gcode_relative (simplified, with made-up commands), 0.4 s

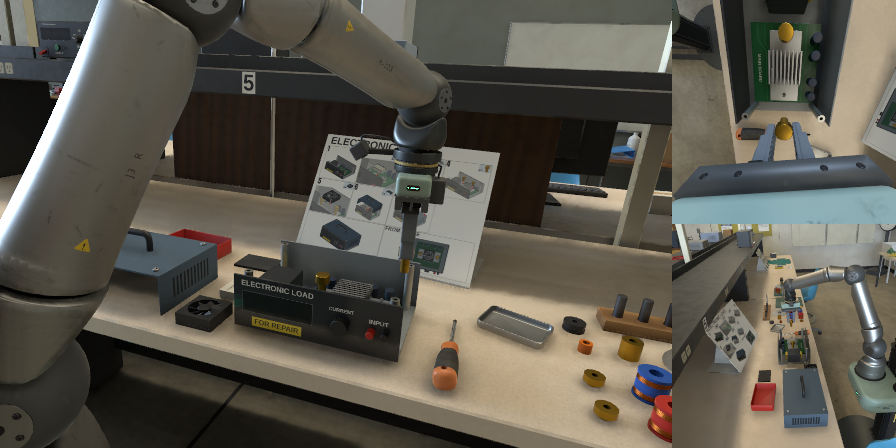R 457 -283 152, -1 0 -100, 99 11 -1, 23. Base. Camera -194 -362 388, 91 28 -30, 31 -95 6

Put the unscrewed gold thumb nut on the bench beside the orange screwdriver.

G91 G1 X0.6 Y-49.2 Z0.3 A-0.3 B-0.3 C-42.0 S0.0
